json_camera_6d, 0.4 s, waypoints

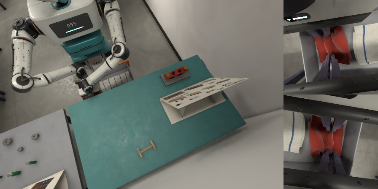R -445 -61 1113, -12 45 89, -90 32 -29, 13. L -398 10 1084, -20 27 94, 90 -32 28, 7. Base. Camera 1758, -2 -35 -94
{"right": {"position": [-0.445, -0.061, 1.113], "rotation": [0.414, 0.835, -0.363, -0.902, 0.323, -0.286], "gripper": 0.013}, "left": {"position": [-0.398, 0.010, 1.084], "rotation": [-0.380, -0.907, 0.185, 0.904, -0.321, 0.281], "gripper": 0.007}, "base": [0.000, 0.000, 0.000]}

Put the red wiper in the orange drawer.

{"right": {"position": [-0.451, -0.059, 1.111], "rotation": [0.414, 0.835, -0.362, -0.898, 0.311, -0.311], "gripper": 0.027}, "left": {"position": [-0.406, 0.013, 1.082], "rotation": [-0.376, -0.908, 0.183, 0.899, -0.310, 0.308], "gripper": 0.020}, "base": [0.000, 0.000, 0.000]}
